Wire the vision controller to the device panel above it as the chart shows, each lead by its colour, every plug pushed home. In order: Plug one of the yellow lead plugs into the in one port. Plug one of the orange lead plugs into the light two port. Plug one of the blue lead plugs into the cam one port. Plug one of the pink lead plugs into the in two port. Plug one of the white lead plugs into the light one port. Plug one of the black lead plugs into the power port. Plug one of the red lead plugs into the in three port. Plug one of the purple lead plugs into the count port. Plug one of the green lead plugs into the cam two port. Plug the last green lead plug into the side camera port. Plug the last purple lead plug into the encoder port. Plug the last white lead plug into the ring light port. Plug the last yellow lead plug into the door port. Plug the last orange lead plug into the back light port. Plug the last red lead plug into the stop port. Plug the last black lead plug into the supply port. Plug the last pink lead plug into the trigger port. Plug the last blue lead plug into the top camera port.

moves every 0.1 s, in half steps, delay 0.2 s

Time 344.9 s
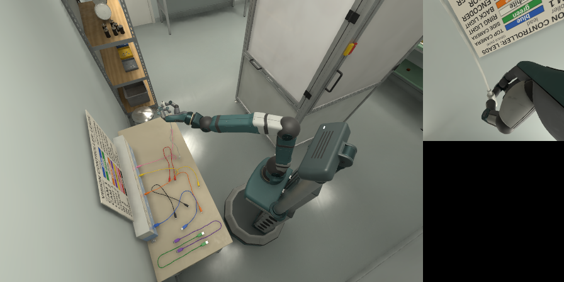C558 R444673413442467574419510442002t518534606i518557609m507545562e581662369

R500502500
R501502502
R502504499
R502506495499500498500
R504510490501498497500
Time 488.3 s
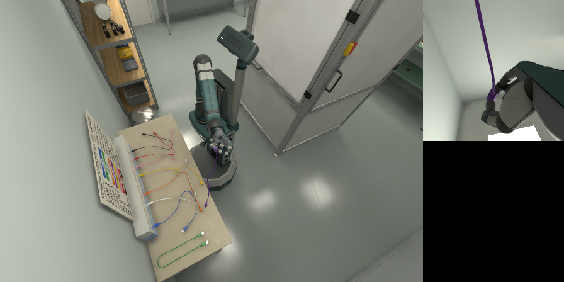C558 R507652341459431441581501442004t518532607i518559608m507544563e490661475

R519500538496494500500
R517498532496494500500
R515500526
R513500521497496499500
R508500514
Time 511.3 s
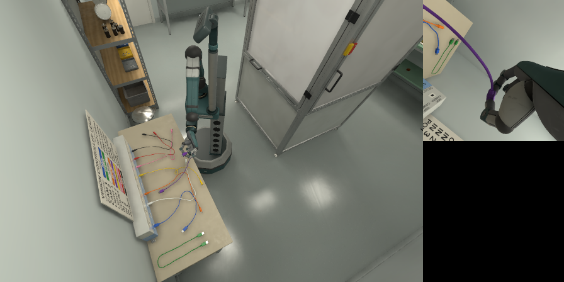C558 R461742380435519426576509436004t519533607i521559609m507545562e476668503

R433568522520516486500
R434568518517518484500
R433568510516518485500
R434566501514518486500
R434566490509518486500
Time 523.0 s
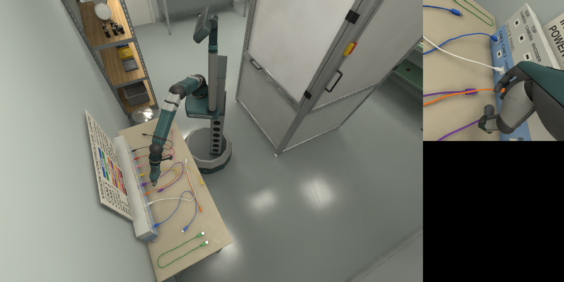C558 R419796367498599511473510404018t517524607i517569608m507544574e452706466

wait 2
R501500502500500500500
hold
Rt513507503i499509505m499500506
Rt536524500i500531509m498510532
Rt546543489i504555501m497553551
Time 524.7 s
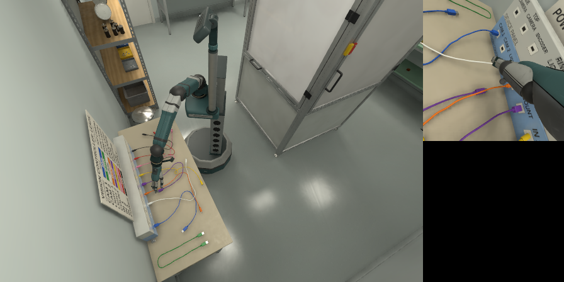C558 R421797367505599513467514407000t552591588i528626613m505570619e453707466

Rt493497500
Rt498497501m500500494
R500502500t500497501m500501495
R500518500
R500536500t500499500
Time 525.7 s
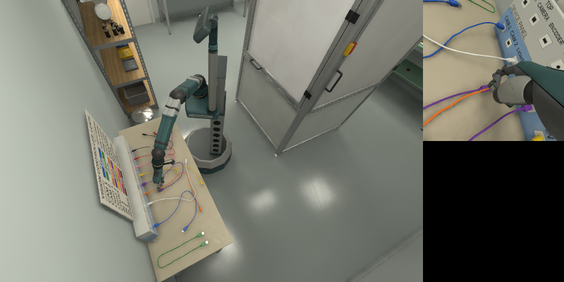C558 R421808367505599513467514407000t533578595i529610622m505540564e452713463

R494508522498502501500
R495506519
R496510512500502500500
R502510506
R510506504502498499500
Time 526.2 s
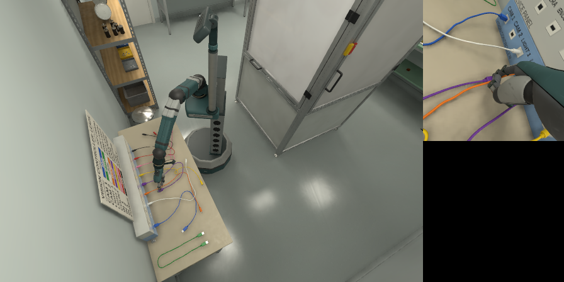C558 R420812371505599513466513407000t533578595i529610622m505540564e451712464

R519502503
R523500504500496500500
R528500500500496500500
R532500494500494500500
R531500492500494500500
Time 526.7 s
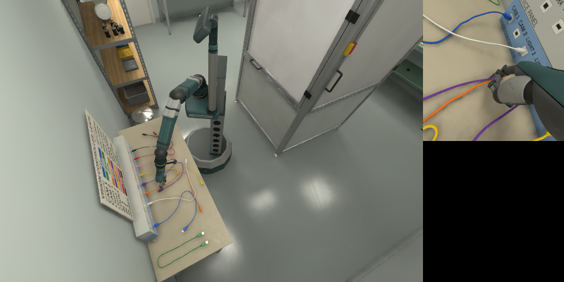C558 R424814372505599513467514407000t533578595i529610622m505540564e453710464

R531500492500496500500
R532498489500496500500
R532498487500494500500
R529500486500494500500
R529498486500496500500
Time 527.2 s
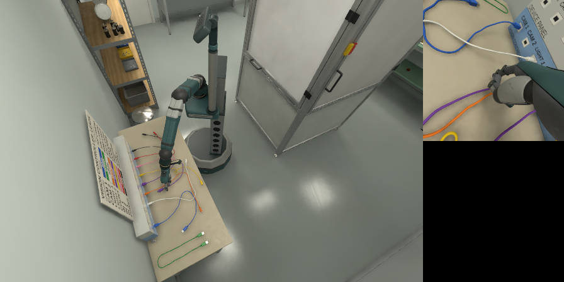C558 R433814370504599514472514405000t533578595i529610622m505540564e456710463

R522490491500496500500
R511480496
R504460499
R502442499
R503430501
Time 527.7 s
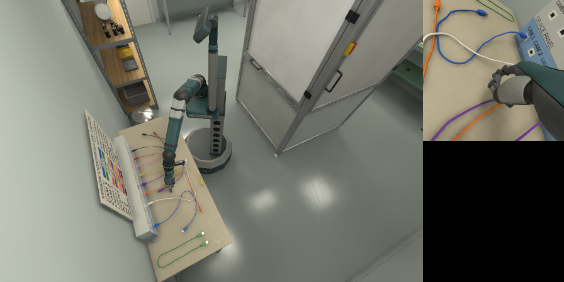C558 R438811368503599514475514404000t533578595i529610622m505540564e459709463

R501430502
R500456500
R500484500
hold
R500500500
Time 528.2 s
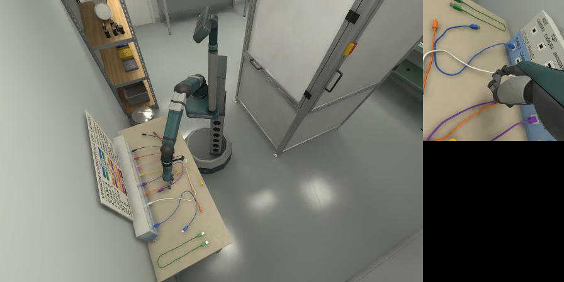C558 R438796368503599514475514404000t533578595i529610622m505540564e460702466

R496500500
R480510499500504500500
R461520500500506500500
R446526500500508500500
R442528500498510501500
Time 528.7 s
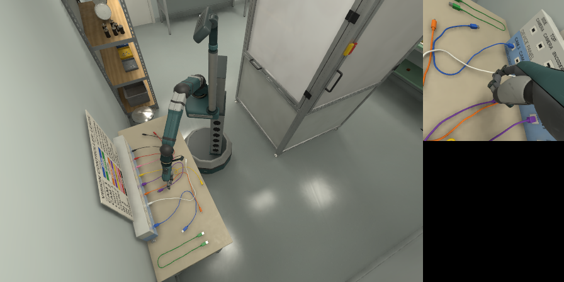C558 R435798367504599514474514405000t533578595i529610622m505540564e458704466

R446532500498508501500
R455532501500506500500
R472536500500504500500
R488540503
R497532508
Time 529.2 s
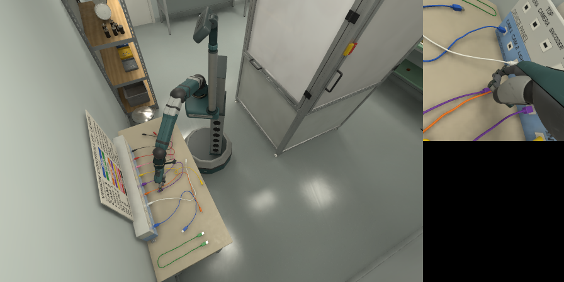C558 R422806367505599514467514407000t533578595i529610622m505540564e452712463

R495520515500502500500
R493510520
R493502525500502500500
R491498525498502501500
R491500525500504500500
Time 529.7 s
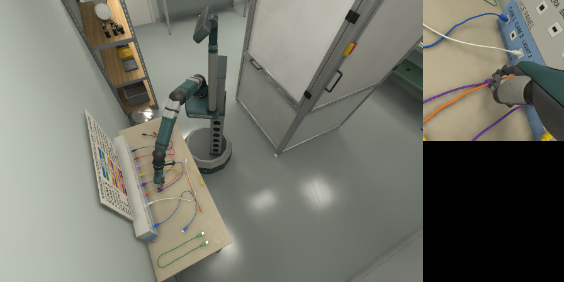C558 R420812370505599513466514407000t533578595i529610622m505540564e451712464

R491504521
R494508517500502500500
R498514512
R500518504
R500518500
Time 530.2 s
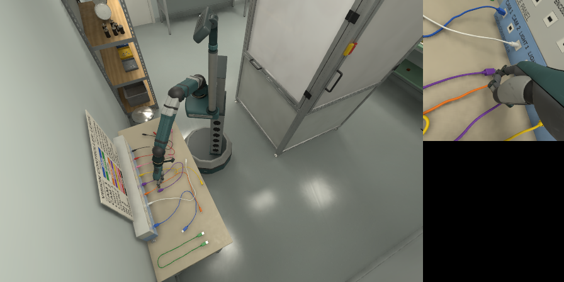C558 R419813376505599513463514408000t533578595i529610622m505540564e450709466

R503514497
R507508491500498500500
R511502485
R513500480500496500500
R515500479500496500500
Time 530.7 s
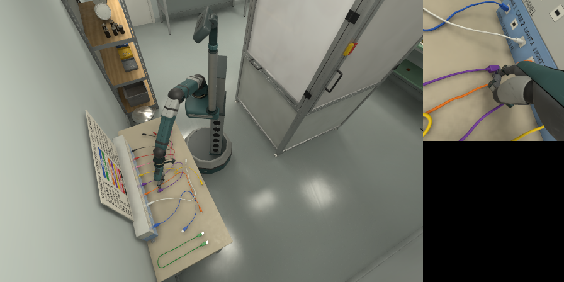C558 R419817375505599513464514408000t533578595i529610622m505540564e450712464

R516500481500496500500
R518498480500496500500
R520500479500496500500
R518498480500496500500
R513494484
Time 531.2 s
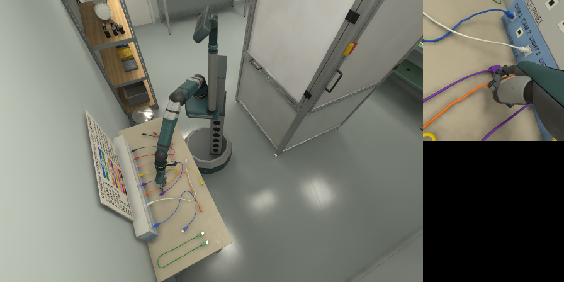C558 R424817369505599513468514406000t533578595i529610622m505540564e452716462

R511488489
R505482496
R503472501
R504452505
R509432507500498500500
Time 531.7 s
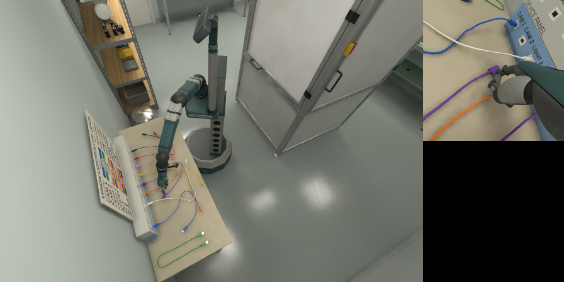C558 R426814366505599513469514406000t533578595i529610622m505540564e453715462

R512426508
R512432508500498500500
R509458505
hold
hold
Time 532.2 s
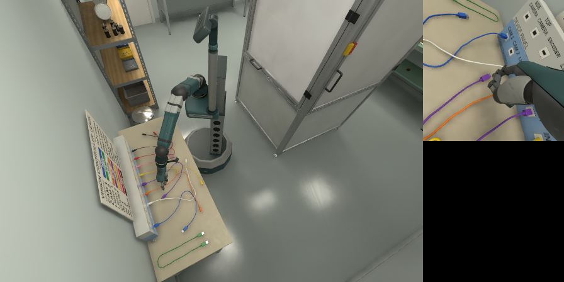C558 R429797368504599513470513406000t533578595i529610622m505540564e456704466

hold
hold
Rt499493508i498500500
Rt497472524i494499501m501501503
Rt491443531i491497502m501502506
Rt487423520i492496502m501501507
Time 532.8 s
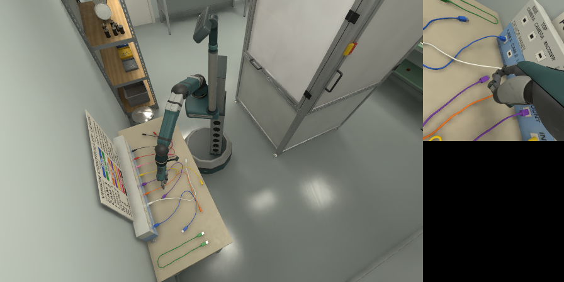C558 R429797368504599513470514406000t533574599i527610622m505540565e456704466

Rt486441506i493497501m500501505
Rt490463496m500502504
hold
Ri499499500
hold
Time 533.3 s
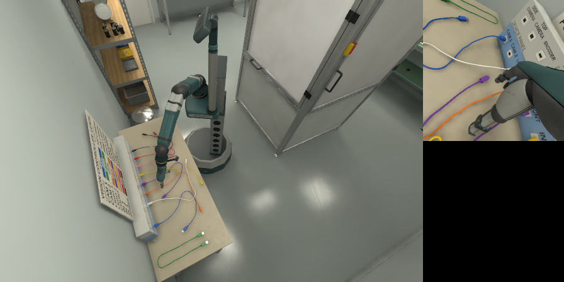C558 R429797368504599513470514406068t516492624i516606624m506542573e456704466

hold
hold
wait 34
R497490520503506497500t500513502i500485502
R494482543506512493500t500516501i500482497
R489472569509520490500t500514498i500485494
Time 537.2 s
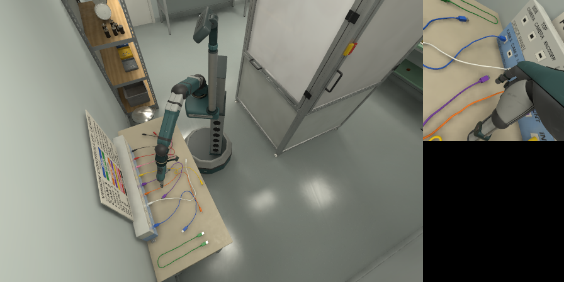C558 R429796369505599514469515406066t515491624i515601625m506543574e456703467

R487470587512528487500t500509493i501486483
R484470601517536483500t500511486i500489486
R482474611520542479500t501510485i501490491
R479480616522546478500t501512489i501492498
R480484618523550478500t501511495i501495500
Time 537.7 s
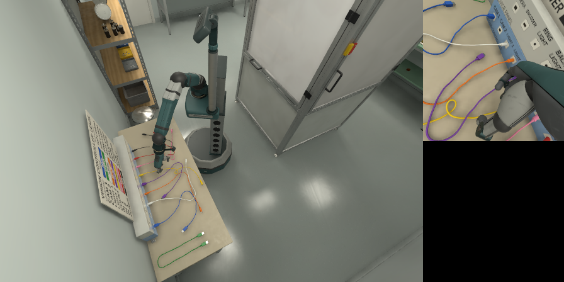C558 R426789393524595521447531421031t516513612i516575608m506543574e455688479

R480490618524552480500t499501499i500498499
R480496618523550482500t500506498i501491497m500500498
R481502613519546484500t500501499i500499500m500500501
R484506605518542486500t501502500m500500501
R487510585515534490500t500501500
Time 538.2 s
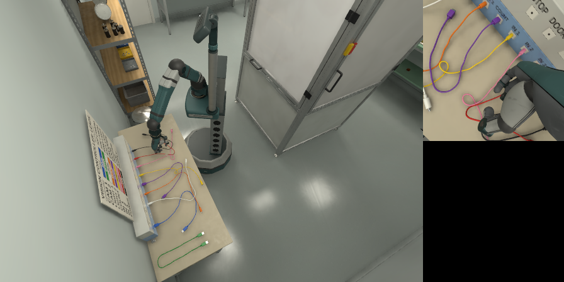C558 R422787424549584521426553458016t516524606i518566606m506543573e452678492

R490510560510524494500t500501500
R496506532505512496500
hold
hold
hold
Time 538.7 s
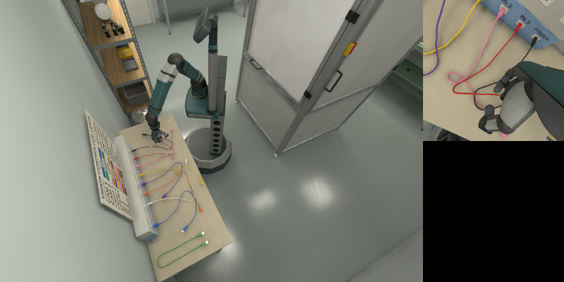C558 R421788438557580517423560477017t517524606i517569607m506543574e451675497

hold
B499500500
B491500500
B477500500
B462500500
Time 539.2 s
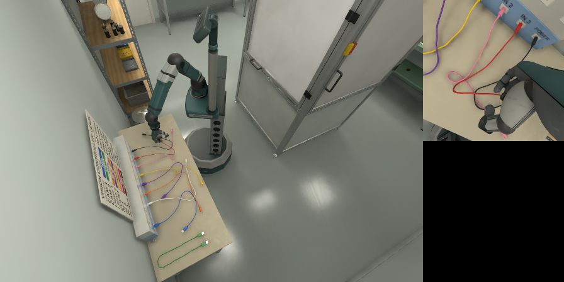C558 R421788437558580517424560477017t517524606i517569607m506543574e452676497

B451500500
B445500500
B445500500
B451500500
R498500501 B462500500
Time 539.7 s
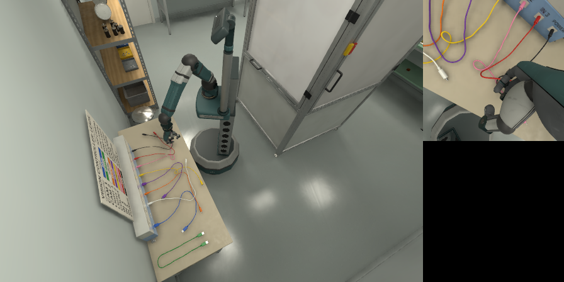C558 R447788435557580517423560477017t517524606i517569607m506543574e478676495

B476500500
hold
B500500504
B502500511
B500500518
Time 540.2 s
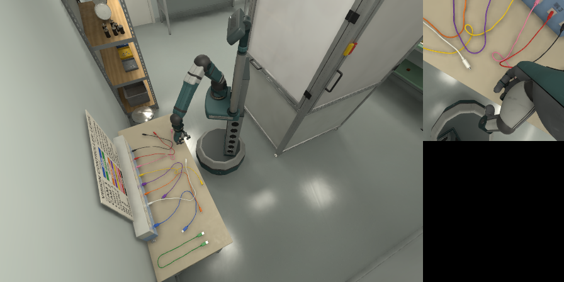C558 R458788434557580517423560476017t517524606i517569607m506543574e489676494

B500500525
B500500531
R500500500 B500500537
B500500543
B500500548
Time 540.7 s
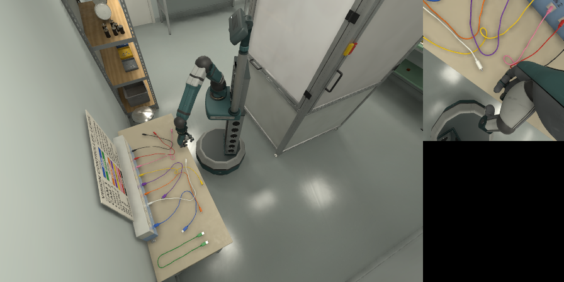C558 R468788427555580523426560469017t517524606i517569607m506543574e493676490

B500500553
B500500558
B500500564
R502500499 B500500568
B500500571
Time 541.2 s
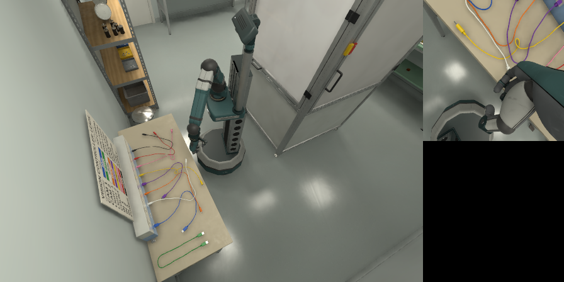C558 R491788417549580534434560454017t517524606i517569607m506543574e502676483

B500500575
B500500577
B500500581
B500500582
B500500584
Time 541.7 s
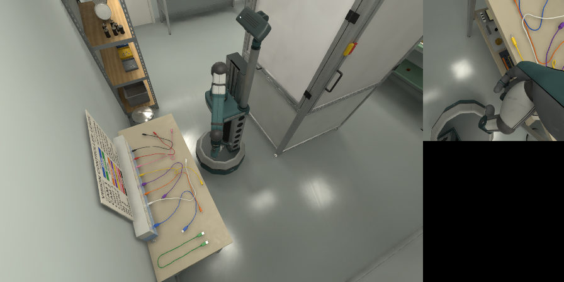C558 R526788410538580546450560438017t517524606i517569607m506543574e517676477

B500500585
B500500586
B500500586
B500500586
B500500585
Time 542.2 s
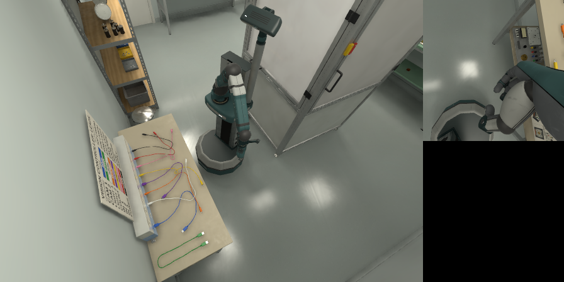C558 R564788415521580556472560425017t517524606i517569607m506543574e536676476

B500500584
B500500581
B500500579
B500500576
B500500573
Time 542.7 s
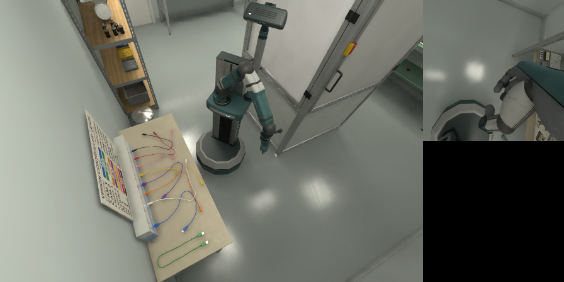C558 R599788431503580560496560420017t517524606i517569607m506543574e553676480

B500500568
B500500565
B500500560
B500500555
B500500549
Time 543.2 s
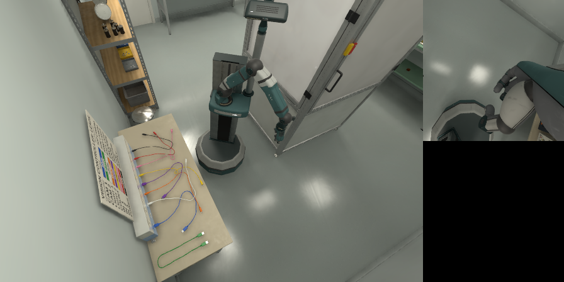C558 R622788451488580559516560422017t517524606i517569607m506543574e565676487

B500500544
B500500539
R499498498 B500500533
B500500526
B500500520
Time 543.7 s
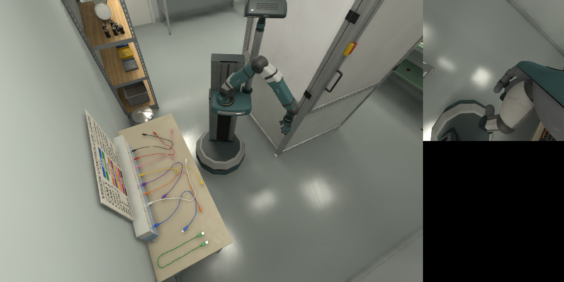C558 R634788467479580556528560425017t517524606i517569607m506543574e572676493

R497500499 B500500513
B500500506
B502500502
B507500501
B514500502
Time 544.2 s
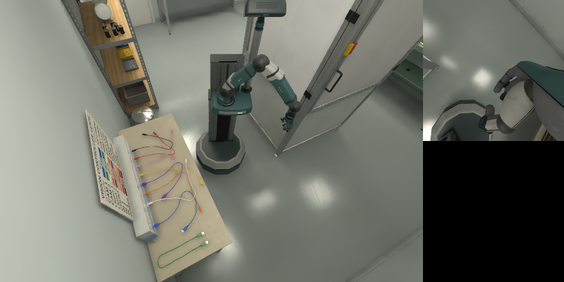C558 R636788471477580555532560426017t517524606i517569607m506543574e573675495

B522500503
B529500504
B536500505
B542500506
B548500507
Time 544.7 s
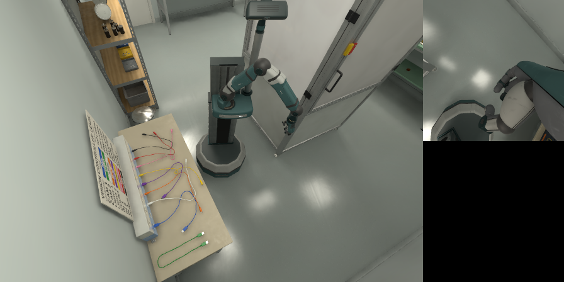C558 R637788460476580555533560427017t517524606i517569607m506543574e574675483

B553500508
B558501509
B563501510
B566501509
B568501509
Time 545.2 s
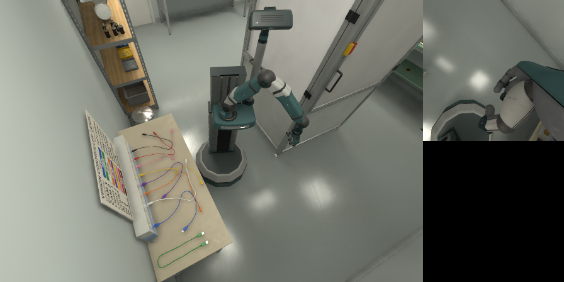C558 R641788434474580554535560428017t517524606i517569607m506543574e577675455

B571501510
B572501509
B573501510
R500500500 B573501510
B573500510
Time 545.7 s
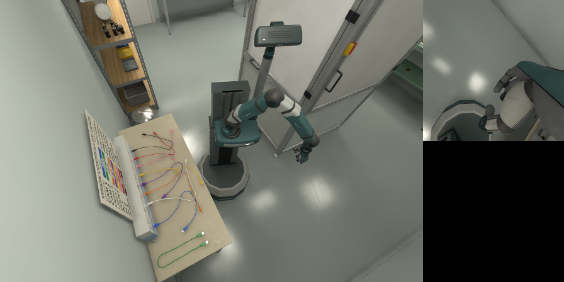C558 R646788400472580553538560429017t517524606i517569607m506543574e581675419

B571500509
B569501511
B565501511
B561500508
B557500507
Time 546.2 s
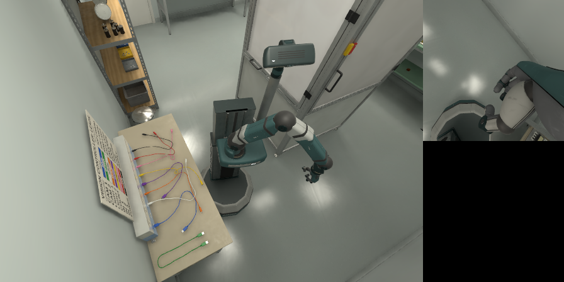C558 R653788367470580552540560431017t517524606i517569607m506543574e587676383

B552500508
B547500508
B541500506
B535500506
B527500504
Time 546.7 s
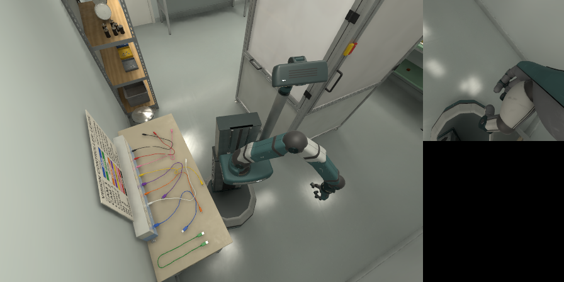C558 R658788343469580551542560432017t517524606i517569607m506543574e592676357

B520500504
B513500502
B507500501
hold
hold
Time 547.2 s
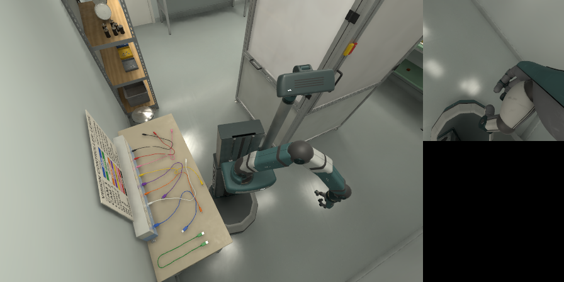C558 R660788334468580551543560432017t517524606i517569607m506543574e594676348

R474500495502512506500
R447502487505528513500
R416506478506544521500
R396508471507556527500
R381510466507562529500
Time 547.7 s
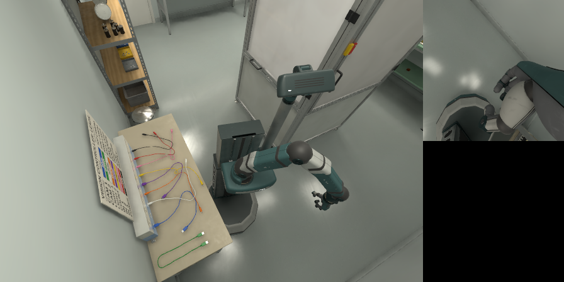C558 R650789332472576559524565428017t517524606i517569607m506543574e591674346

R376512463508564531500
R373514462508566531500
R376516463507570529500
R376518465507572529500
R376518465507574529500
